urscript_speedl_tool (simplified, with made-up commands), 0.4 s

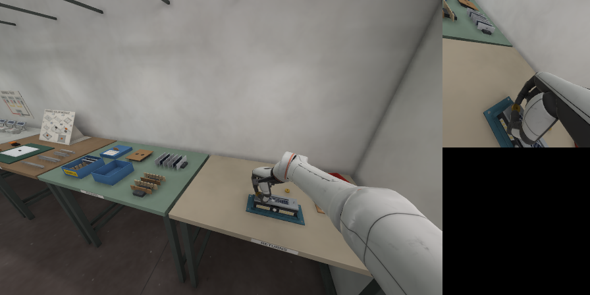R 176 513 521, 0 100 4, -19 -4 98, 8, tips 25 46 154, 25 86 156, 9 64 89, -14 61 79, -31 60 72. Base. Camera 576, 0 45 89, 100 0 0

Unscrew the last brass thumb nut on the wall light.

speedl(in_tool([0.002, 0.002, -0.003, 0.00, 0.05, -0.94]), a=5)
rq_move(255)
set_thumb([0.000, 0.000, 0.000])
set_index([0.000, 0.000, 0.000])
set_middle([0.000, 0.000, 0.000])
set_ring([0.000, 0.000, 0.000])
set_little([0.000, 0.000, 0.000])
set_base([0.000, 0.000, 0.000])
